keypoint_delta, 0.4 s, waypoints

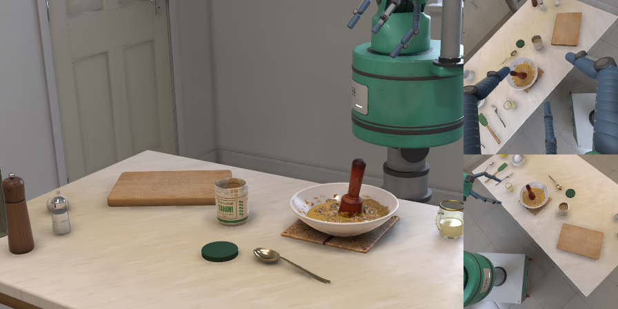R 314 339 1810, -63 74 -24, -62 -29 73, 128. Camera 726, -1 32 95, 100 4 0

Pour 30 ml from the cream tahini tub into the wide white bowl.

R425524463494497494520522533
